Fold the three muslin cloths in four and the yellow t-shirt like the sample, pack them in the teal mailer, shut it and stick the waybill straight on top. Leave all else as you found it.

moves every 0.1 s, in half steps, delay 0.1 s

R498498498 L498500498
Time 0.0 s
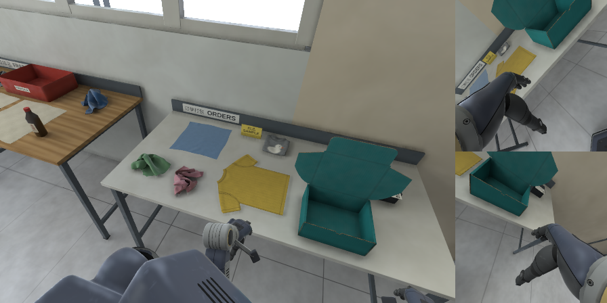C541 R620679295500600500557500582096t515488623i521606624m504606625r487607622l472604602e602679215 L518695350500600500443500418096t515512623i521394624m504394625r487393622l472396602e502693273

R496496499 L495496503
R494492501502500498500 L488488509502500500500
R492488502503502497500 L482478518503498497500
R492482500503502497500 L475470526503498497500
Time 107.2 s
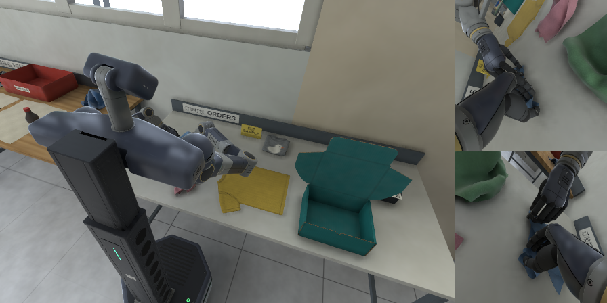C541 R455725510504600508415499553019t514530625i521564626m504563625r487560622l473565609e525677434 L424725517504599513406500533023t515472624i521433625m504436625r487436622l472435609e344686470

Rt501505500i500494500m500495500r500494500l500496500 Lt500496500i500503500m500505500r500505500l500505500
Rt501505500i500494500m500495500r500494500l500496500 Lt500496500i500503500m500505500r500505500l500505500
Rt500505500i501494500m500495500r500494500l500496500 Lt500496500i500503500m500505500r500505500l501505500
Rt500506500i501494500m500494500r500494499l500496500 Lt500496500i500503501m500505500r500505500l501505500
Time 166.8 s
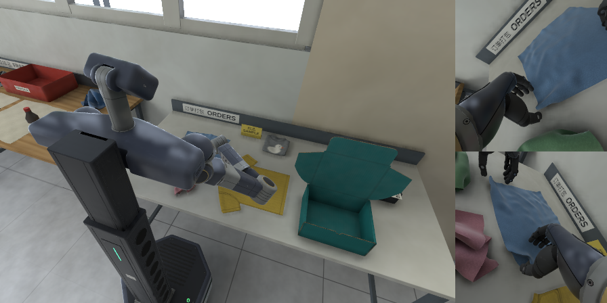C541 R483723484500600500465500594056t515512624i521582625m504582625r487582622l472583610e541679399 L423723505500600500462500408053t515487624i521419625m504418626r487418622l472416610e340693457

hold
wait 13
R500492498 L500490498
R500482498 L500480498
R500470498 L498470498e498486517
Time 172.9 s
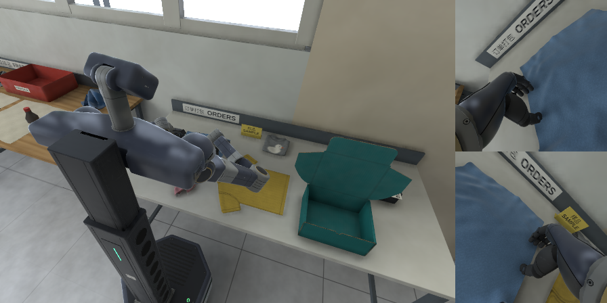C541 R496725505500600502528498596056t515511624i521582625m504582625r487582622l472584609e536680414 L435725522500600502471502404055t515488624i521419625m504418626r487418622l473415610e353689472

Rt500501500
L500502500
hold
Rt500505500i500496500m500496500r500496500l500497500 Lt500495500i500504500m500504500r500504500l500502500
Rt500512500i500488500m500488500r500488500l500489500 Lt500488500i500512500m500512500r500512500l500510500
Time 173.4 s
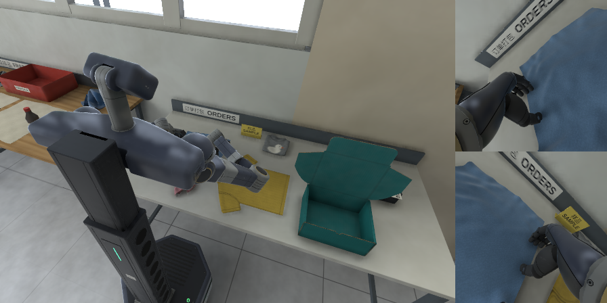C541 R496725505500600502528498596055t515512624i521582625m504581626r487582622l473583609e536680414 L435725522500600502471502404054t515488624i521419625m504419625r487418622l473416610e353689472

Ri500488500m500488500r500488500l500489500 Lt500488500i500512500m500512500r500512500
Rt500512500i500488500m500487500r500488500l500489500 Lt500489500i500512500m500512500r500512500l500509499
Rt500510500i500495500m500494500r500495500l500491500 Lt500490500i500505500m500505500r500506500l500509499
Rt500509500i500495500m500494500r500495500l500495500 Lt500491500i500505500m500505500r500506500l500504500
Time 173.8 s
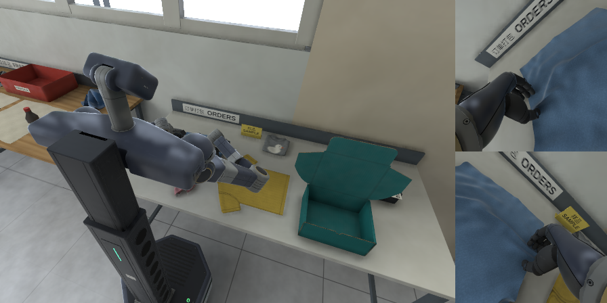C541 R496725505500600502528498596031t515522624i521568625m504568626r487569622l472571609e536680414 L435725522500600502471502404031t515478625i521432626m504432625r487431622l473427609e353689472

Rt501500500i500499500m500499500r500493500l500493500 Lt501496500i500504500m500504500l500505500
Rt501503499i500495499m500496499r500492500l500494500 Li500501500m500501500r500504500l500505500
Rt501507498i500493499m500495499r500493500l500493500 Lt501494498i500503499m500502499r500506500l500508500
Lt501490498i500505499m500503499l500507500
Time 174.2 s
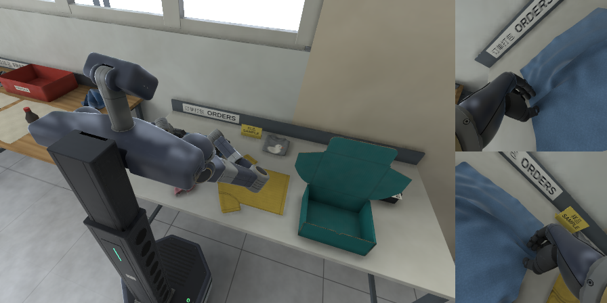C541 R496726505500600502528498596020t515528624i521563625m504563625r487560622l472562610e536680414 L435725522500600501471501404022t515472624i521436625m504435625r487437622l472435609e353689472

Rr500498500 Li500505499
Rt500503500i500498500m500498500r500498500l500498500
Rt500503500i500498500r500497500l500498500 Lt500496499i500502499m500501500r500502500l500501500
Ri500498500m500498500l500498500 Lt500499500i500501500l500502500
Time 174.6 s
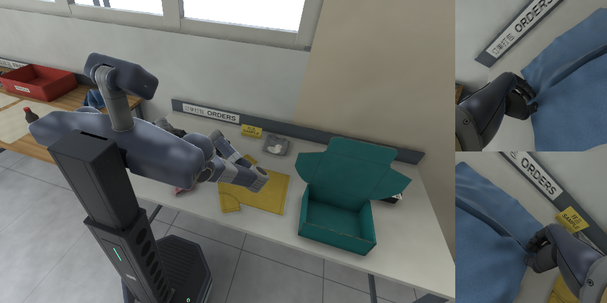C541 R496726505500600502528498596011t516533623i521559625m504559624r487558622l472559609e536680414 L435725523500600502471502404009t516464623i521440624m504438624r487441622l472439609e353689472

Rt500501500i500498500r500497500l500497500 Lt500502500
Rt500499500i500499500 Lt500503501i500499501r500501500
Rt500498501r500498500 Lt500503501
Rt499497501i500501500m500500501 Lt500503501r500501500
hold
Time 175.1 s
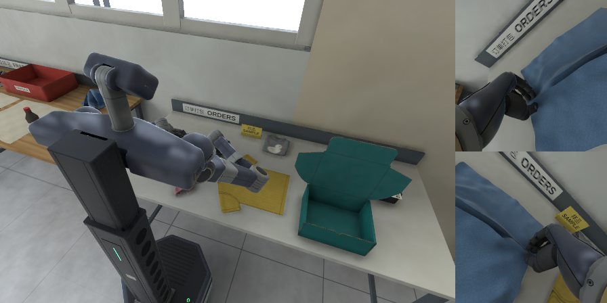C541 R496726505500600502528498596008t516534623i521557625m504558625r487554622l472556609e536680414 L435725522500600502471502404011t515466623i521441625m504439625r487443622l472441609e353689472

Rr500499500l500499500 Lm500500501l500501500
Rt500497501
Ri500500501 Lt500502501
Lr500501500
hold
Rm500499500r500499500l501499500 Lt500501500
Ri500499500 Lm500501500l500501500
hold
Rt500500501m500499500l500499500 Lt500499500i500501500
Rt500504499i500497499m500498500r500499500 Lt500495499i500503500m500501500
Rt500506499i500496499m500497500 Lt500493498i500504499m500502499
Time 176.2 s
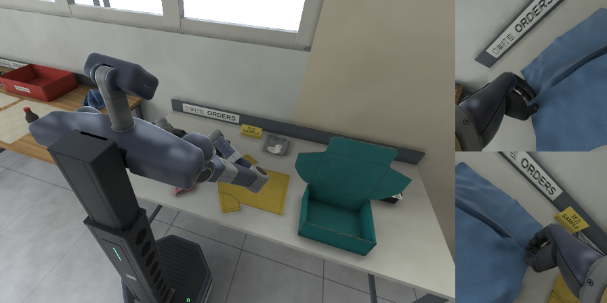C541 R496726505500600503528497596008t516533624i521557625m504556625r487552622l473554609e536680414 L435725523500600502471502404011t515467624i521440625m504440625r487444622l472443609e353689472

Rt500507498i500495498r500498500l500499500 Lt500493498i500504499r500501500
Ll500501500
Ri500497499m500498499l500498500 Lm500501500
hold
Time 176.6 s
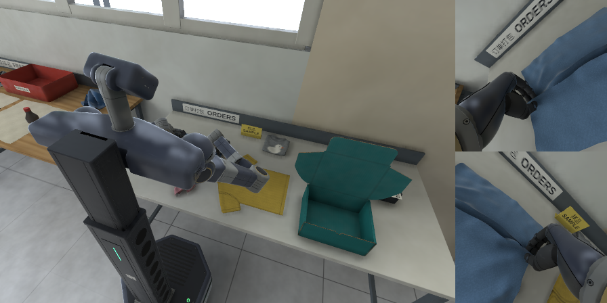C541 R496726505500600502528498596002t515537623i521554624m504554625r487550622l472553610e536680414 L435725522500600502471502404003t515461622i521444624m504442624r487445622l472443609e353689472

hold
Rm500499500 Lr500501500
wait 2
R500494498498502500500 L500492498
R501484496e506488509 L498482498
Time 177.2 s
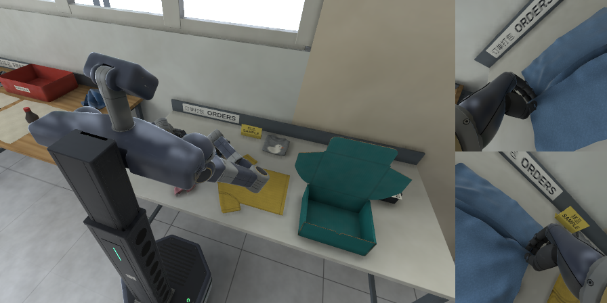C541 R496725505500600502528498596001t515538623i521553624m504553625r487550622l472551610e536680414 L435725522500600501471502404002t515460622i521444624m504442624r487446622l472444609e353689472

R501470494500504500500e508484508 L497472497500504500500t500498500i500501500
R500460492500506500500 L495462495498506500500
R498452490498506500500 L492452493498506500500i500502500m500501500e494476518
R497448488498504500500 L494450491498506500500t500498499r500501500l501501500e494476520
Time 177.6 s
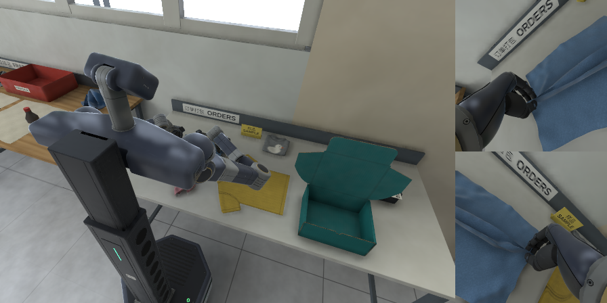C541 R496718503500600501532499595001t515538623i521553624m504553625r487550622l472551610e537677416 L434717522500600500468500405001t515460623i521444625m504442624r487446622l472444609e352686475

R497446486498504500500 L494450491t500497499i500503499m500502500e496478517
R497448484 L494450489e500480516
R496448480 L493448487l500501500e500480516
R495450479 L493448485
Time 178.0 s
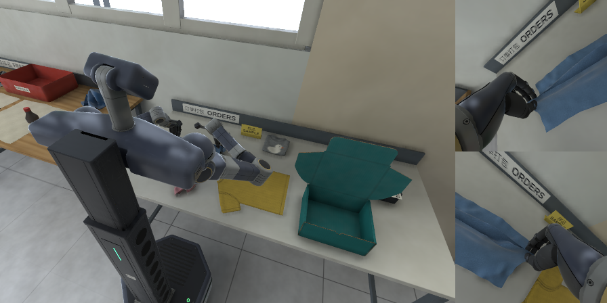C541 R496708501500600500533500594001t515538623i521553624m504554625r487550622l472551610e539673418 L433707520500600500466500406001t515460623i521444625m504443625r487447622l473445609e351683477

R495450477 L492450483
R492450475t500504499 L492452481
R492450473 L491452477r500501500
R492452471e510476506 L489452478
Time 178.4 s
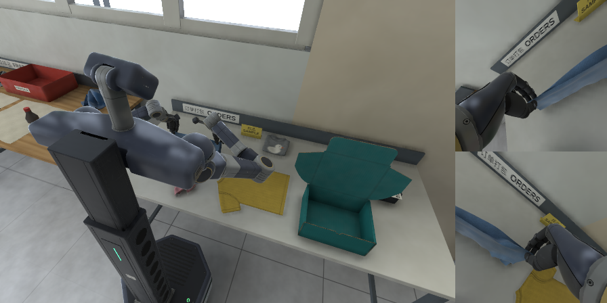C541 R494695495500600501533500594001t516538623i521553624m504554625r487550622l472551610e541669419 L431695515500600500466500406001t516460623i521444625m504444625r487447622l472446609e351678481

R492458471r500499500e510476506 L489456480
R492464473 L491464479
R493472479 L494472483
R495480485i500497499 L495480489e500484508
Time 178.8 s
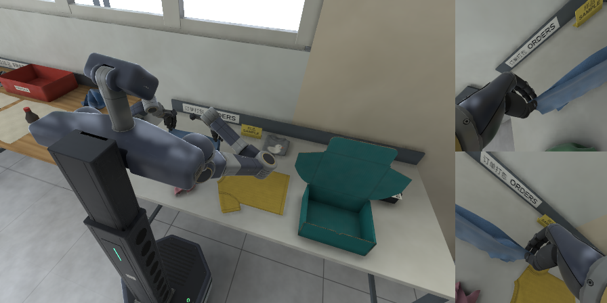C541 R492688490500600501533500594000t516538623i521553624m504554625r487549622l472551610e542665420 L430688512500600500466500406001t516460623i521444625m504444625r487448622l472446609e352675483

L496490493
R499498496
hold
Rm500498499
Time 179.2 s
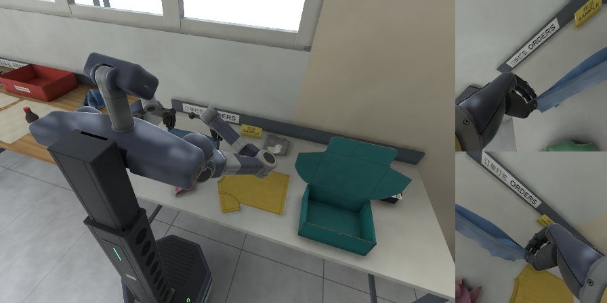C541 R492686489500600500533500594000t516538623i521553624m504554625r487549622l472551610e542664420 L429686511500600500466500406001t516460623i521444625m504444625r487448622l472446609e352673484

hold
hold
hold
hold
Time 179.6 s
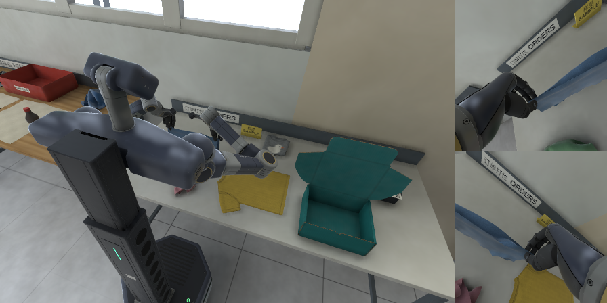C541 R492686489500600500533500594000t516538623i521553624m504553625r487549622l472551610e542664420 L429686511500600500466500406001t516460623i521444625m504444625r487448622l472446609e352673484

hold
hold
hold
hold
